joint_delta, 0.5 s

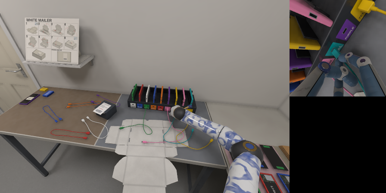R joints 36 87 81 88 46 -54 70, 777 58 48, 78 1 -63, -63 -1 -78, 16, tips 0 29 101, 6 7 144, -7 8 144. Torso joints 530. Base. Camera 25 166 720, 79 13 -59, 17 -99 0

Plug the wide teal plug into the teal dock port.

R504515493508427512547484t500499500i494495497m504495497 B500500500
